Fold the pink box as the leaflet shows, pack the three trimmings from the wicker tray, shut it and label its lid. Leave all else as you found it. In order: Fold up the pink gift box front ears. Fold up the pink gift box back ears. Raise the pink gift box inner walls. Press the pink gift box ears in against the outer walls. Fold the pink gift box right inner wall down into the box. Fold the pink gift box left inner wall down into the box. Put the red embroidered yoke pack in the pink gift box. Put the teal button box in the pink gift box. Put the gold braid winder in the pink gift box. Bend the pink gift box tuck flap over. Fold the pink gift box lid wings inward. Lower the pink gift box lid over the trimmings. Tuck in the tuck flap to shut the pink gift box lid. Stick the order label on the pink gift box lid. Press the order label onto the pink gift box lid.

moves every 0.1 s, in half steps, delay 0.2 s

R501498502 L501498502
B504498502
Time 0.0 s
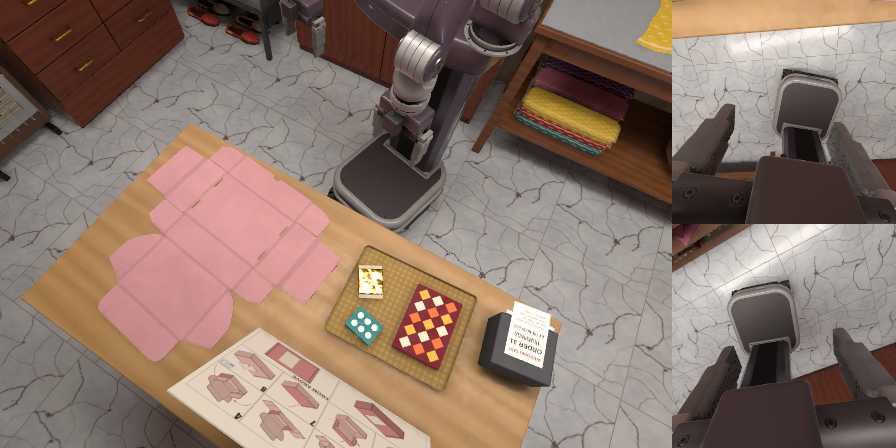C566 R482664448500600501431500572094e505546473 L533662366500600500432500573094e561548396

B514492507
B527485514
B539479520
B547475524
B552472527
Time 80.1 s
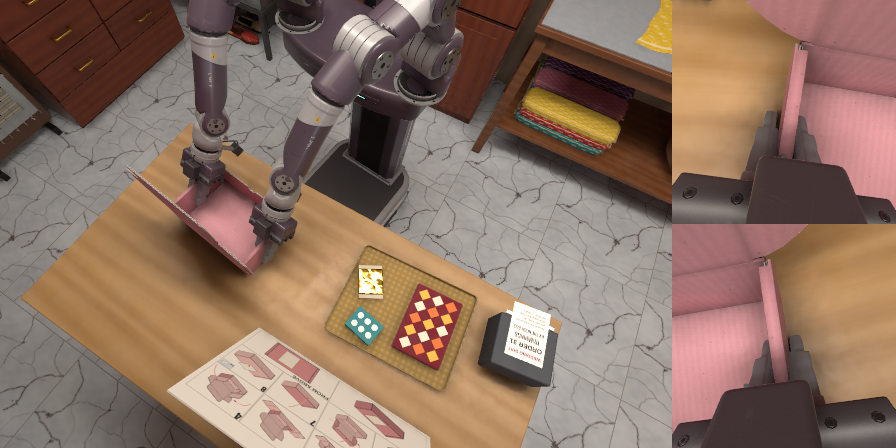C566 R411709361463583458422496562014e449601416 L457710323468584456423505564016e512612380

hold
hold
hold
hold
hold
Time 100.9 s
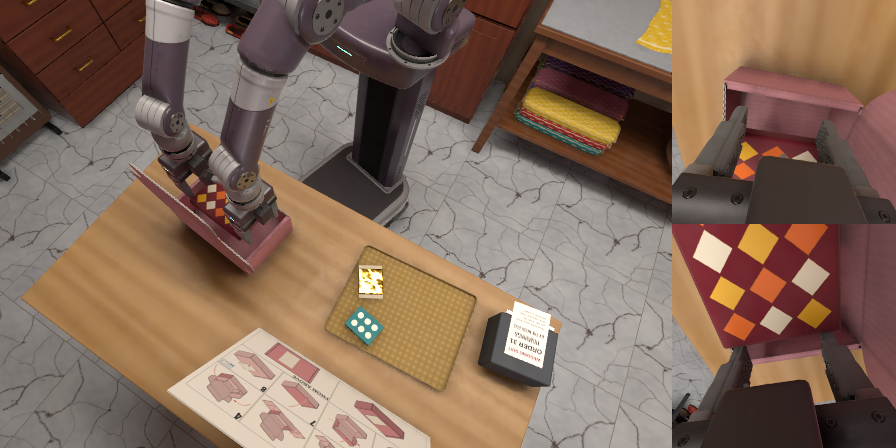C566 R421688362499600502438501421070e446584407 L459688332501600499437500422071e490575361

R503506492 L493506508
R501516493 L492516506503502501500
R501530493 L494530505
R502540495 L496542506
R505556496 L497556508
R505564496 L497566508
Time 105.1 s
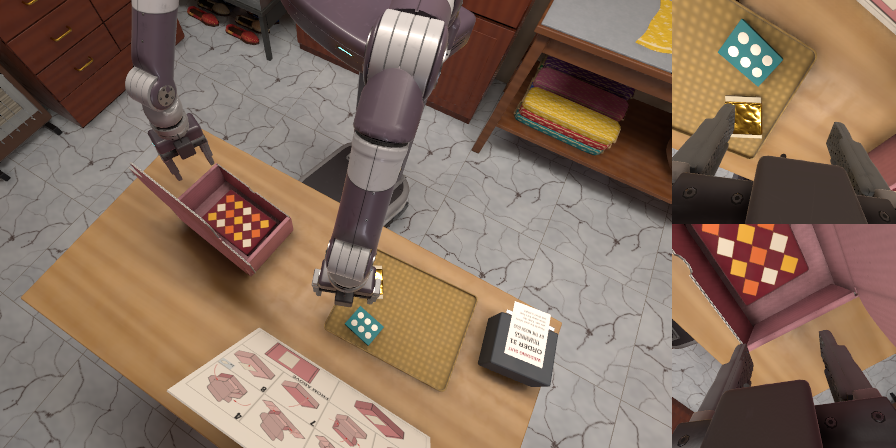C566 R418682369500600494414497449061e443574413 L506687292499600501403499524094e520578339

R488474532489566496492 L536498459499566498500
R487476535489566496500 L520500477499542498500
R486476533488566499492 L507498492497516499500
R488476532488566499500
R491476528488566499492
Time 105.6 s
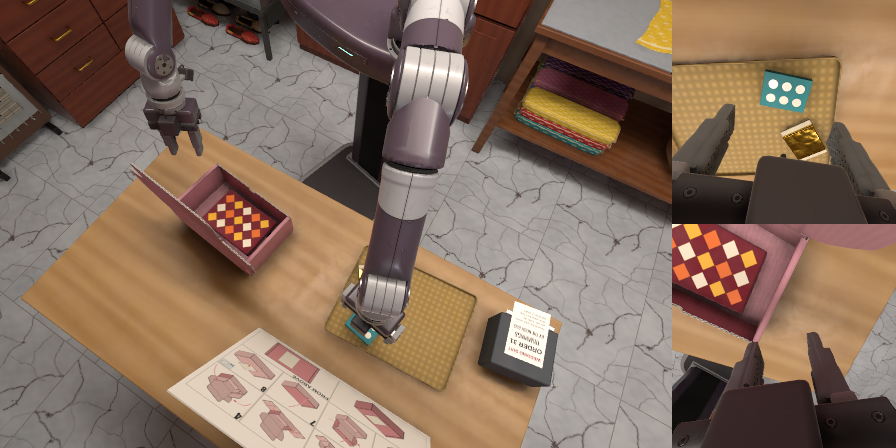C566 R415676377494599485400495508037e442564419 L516688281500600501426500568094e527586333

R491482524490564498500
R492488517490562498500
R496492511492540497500 L499498503
hold
R499498503500502500500
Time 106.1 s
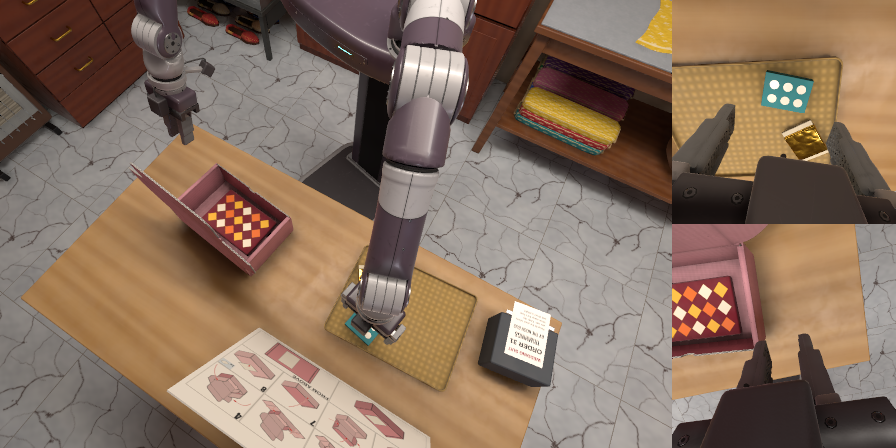C566 R413672382485597481420500560030e443557424 L516688281500600500426500568094e527585333

hold
hold
L500516504500502500497
L500538504
L500558504500502500497
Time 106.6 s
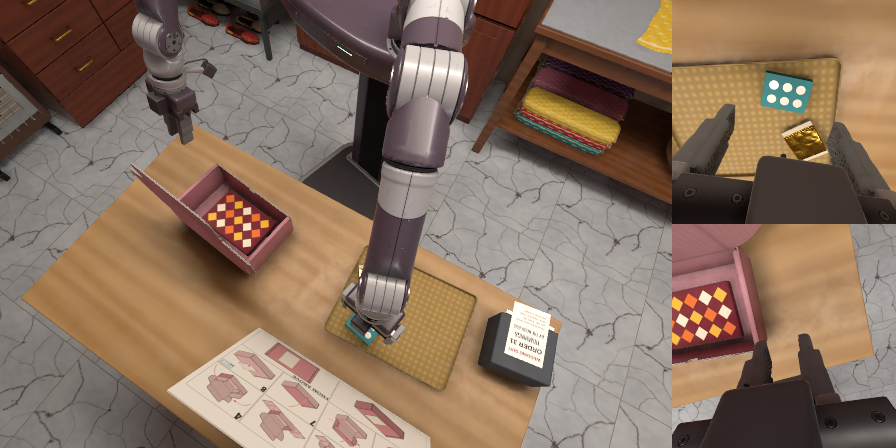C566 R412671382485597481422500562030e444557424 L516688281500600500427500568094e527585333

L500568504
L498574505500502500497
L498572505
L500558504498500501500
L501540502
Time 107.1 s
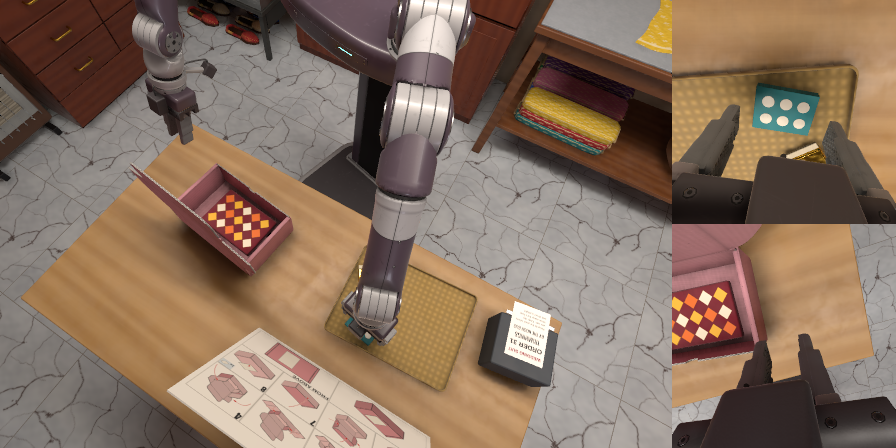C566 R412671382485597481422500562030e444557424 L516705281500600501428500569085e527598331

L501518502
L499504503
L499498503498500501497
hold
L501496502500500500500
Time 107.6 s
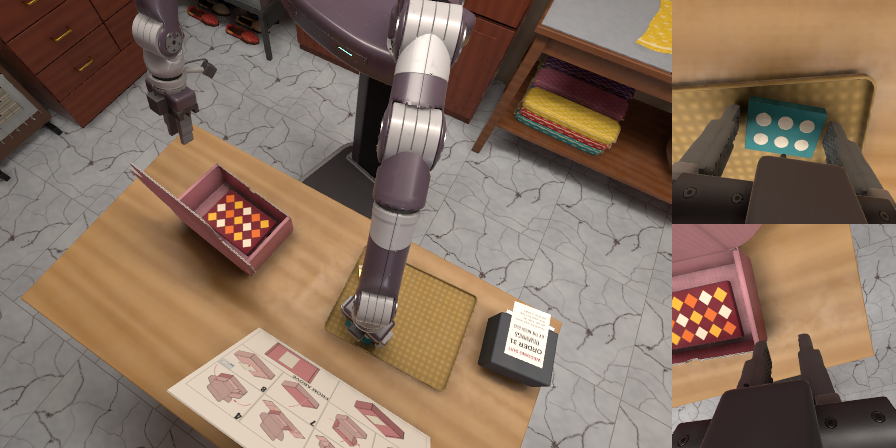C566 R412671382485597481422500562030e444557424 L515712281500600500428500569085e526607331

L501496502500500500497
hold
L500498504500500500497
hold
L501496502500500500497
